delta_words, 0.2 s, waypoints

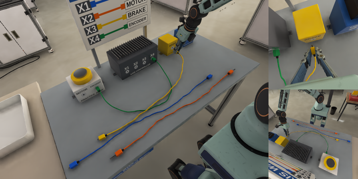R 224 584 811, -19 94 28, 83 1 56, 17. Base. Camera 651, -7 76 65, 100 9 0

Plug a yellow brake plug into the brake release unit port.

R right 1 up 1 away 10 close 17 B500500500
